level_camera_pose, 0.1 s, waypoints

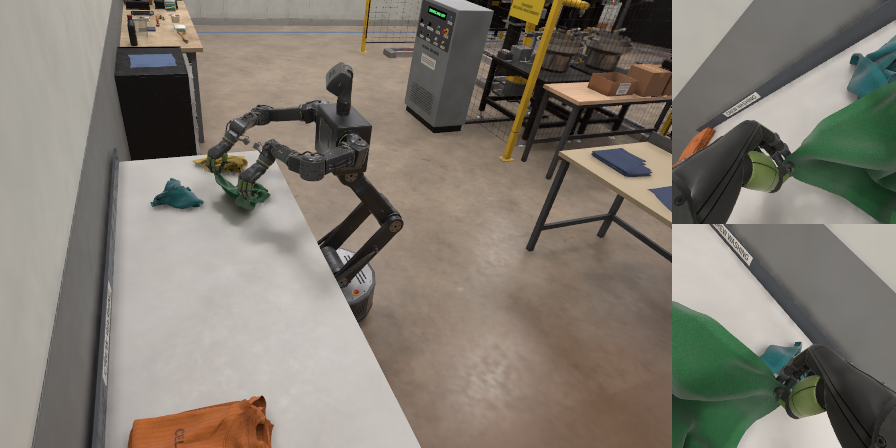R -458 1048 1832, -8 99 -7, -75 -10 -65, 3, tips 17 41 122, 21 59 126, 4 59 125, -12 53 122, -28 55 109. L -300 1042 1653, -10 99 -9, 75 14 65, 1, tips 18 -43 122, 22 -60 126, 4 -58 125, -12 -54 122, -28 -55 109. Base. Camera 2001, 5 58 81, 100 -8 0
R386762708492599493425490435003t500500500i500500500m500500500r500500500l500500500 L425760663490599491575514565001t500500500i500500500m500500500r500500500l500500500 B500500500

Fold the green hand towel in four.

R388747711484598488422480441000t500514494i499487496m501494497l500502500 L425747663485598488578520559000t499489495i499510496m500503498r500499500l500499500
